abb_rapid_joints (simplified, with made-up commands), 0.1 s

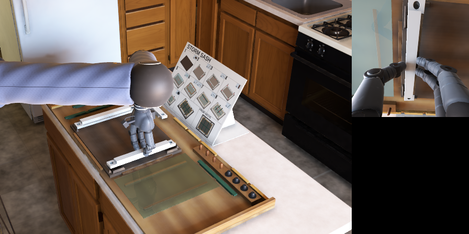R joints 99 47 -115 115 -71 -2 69, 666 -266 70, -1 0 -100, 4 100 0, 21, tips 0 -21 176, 15 23 178, -15 23 178. Torso joints 836. Base. Camera -61 -1521 1150, 48 69 -54, 82 -57 1
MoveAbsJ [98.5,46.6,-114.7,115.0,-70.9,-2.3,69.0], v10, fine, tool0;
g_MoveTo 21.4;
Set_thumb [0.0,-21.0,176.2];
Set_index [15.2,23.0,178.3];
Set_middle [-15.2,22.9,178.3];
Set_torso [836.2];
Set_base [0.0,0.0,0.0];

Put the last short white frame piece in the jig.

MoveAbsJ [98.2,47.5,-114.5,115.1,-69.8,-2.9,68.2], v40, fine, tool0;
g_MoveTo 6.2;
Set_thumb [0.0,-7.3,171.7];
Set_index [15.2,7.4,172.4];
Set_middle [-15.2,7.4,172.4];
